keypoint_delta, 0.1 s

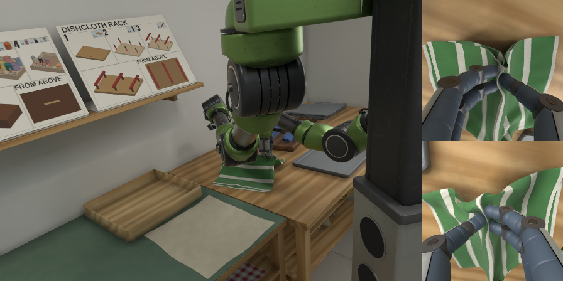R 163 544 1216, 1 100 1, -47 1 -88, 0, tips 0 -17 144, 12 -1 145, -12 0 145. L 12 546 1296, 1 100 1, 52 -1 85, 0, tips 0 16 144, 12 -1 145, -12 1 145. Base. Camera 635, -4 35 94, 99 12 0

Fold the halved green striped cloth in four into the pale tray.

R500475496504499505504500505t500518492i500488493m500487493 L501474495504500506504501506t500482492i500512494m500512493
